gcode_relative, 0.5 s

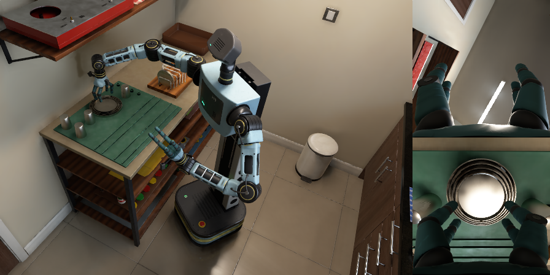R 492 -564 947, 0 0 -100, -83 -55 0, 79, tips 19 -48 131, 19 47 131, -19 47 131, -19 -47 131. L 424 128 1207, 50 -17 85, -10 96 26, 112, tips 19 66 131, 19 -66 131, -19 -66 131, -19 66 131. Base. Camera 766 931 2128, -40 -57 -72, -87 49 10

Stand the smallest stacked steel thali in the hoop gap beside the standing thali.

T1 G91 G1 X-1.8 Y-1.4 Z-56.5 A0.0 B0.0 C0.0 S79.1
